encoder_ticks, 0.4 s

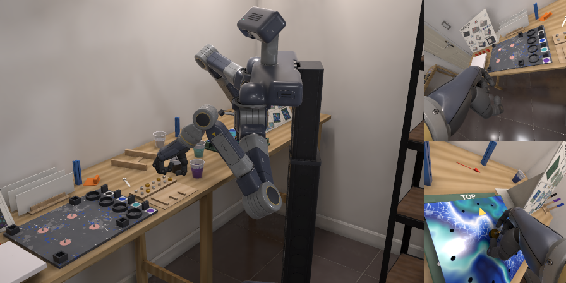R joints 42 102 145 110 -15 -37 -123, 176 -576 44, -1 -1 -100, 12 -99 1, 17, tips 17 24 106, 17 69 108, 7 43 73, -10 41 64, -21 38 57. L joints 98 57 -47 127 74 -105 7, 322 380 274, 0 0 -100, -100 0 0, 15, tips 17 -26 107, 17 -68 108, 6 -44 74, -10 -40 66, -21 -39 60. Torso joints 619. Base. Camera 24 1741 934, 11 -92 -36, -99 -12 0
2520,3206,3703,3297,1876,1627,652,17,17,24,106,17,69,108,7,43,73,-10,41,64,-21,38,57,3164,2691,1516,3491,2892,850,2128,15,17,-26,107,17,-68,108,6,-44,74,-10,-40,66,-21,-39,60,619,0,0,2048

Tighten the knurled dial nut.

2666,3139,3587,3167,1415,1267,468,17,17,25,106,17,69,108,7,43,73,-10,41,66,-21,38,59,3164,2691,1515,3491,2891,850,2128,15,17,-26,107,17,-68,108,6,-44,73,-10,-40,66,-21,-39,60,620,0,0,2048
